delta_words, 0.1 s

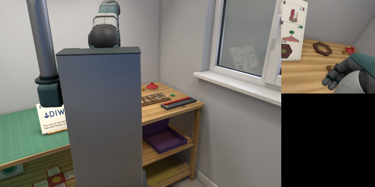R -187 535 1394, -24 96 13, 27 -6 96, 38, tips 15 18 125, 21 69 126, 4 72 126. Base. Camera 729, -1 37 93, 100 1 0

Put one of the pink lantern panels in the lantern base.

R left 25 ccw 9 tipright 5 close 14t500510499i500495499m500494499 B500500500
